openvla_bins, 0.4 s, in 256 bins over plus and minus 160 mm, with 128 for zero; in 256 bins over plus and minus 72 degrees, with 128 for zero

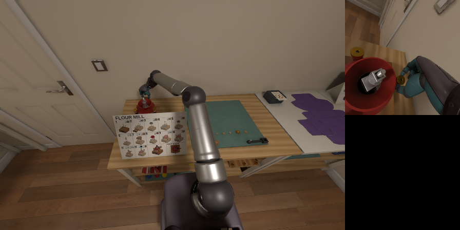R -209 -134 902, 0 65 76, -91 -32 28, 16, tips 15 24 124, 15 67 126, 7 45 70, -10 42 62, -21 41 56. Base. Camera 759, 0 -65 -76

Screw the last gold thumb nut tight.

128 128 128 128 128 128 23 115 135 128 141 122 128 128 128 128 128 128 128 128 128 128 128 128 128
